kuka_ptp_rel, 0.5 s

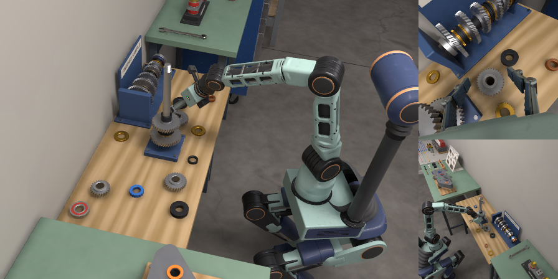R joints -16 9 -44 110 -14 31 33, 504 -292 68, 38 -45 -81, -76 -65 0, 101. Torso joints 13. Base. Camera 639 1014 1136, -15 -72 -68, -99 12 9

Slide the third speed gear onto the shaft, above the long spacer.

PTP_REL {A1 0.85, A2 1.59, A3 0.42, A4 0.98, A5 1.17, A6 -2.03, A7 -0.40}
